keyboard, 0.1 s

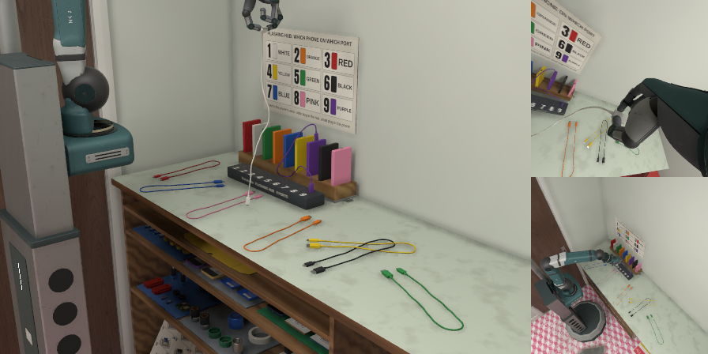R -5 184 1734, 4 100 1, 98 -4 21, 5, tips 18 33 106, 18 60 109, 6 45 63. Base. Camera 732, 0 32 95, 100 1 0

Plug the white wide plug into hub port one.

> a6 f10 w14 q2 x5
